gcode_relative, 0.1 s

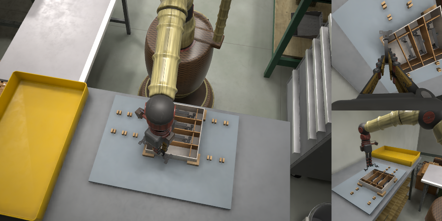R 693 163 957, 2 -1 -100, -96 28 -2, 10. Base. Camera 1030 310 1935, -44 -16 -88, -36 93 0

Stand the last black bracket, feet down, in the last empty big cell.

G91 G1 X-11.2 Y12.2 Z-1.1 A-0.2 B0.0 C6.5 S0.0
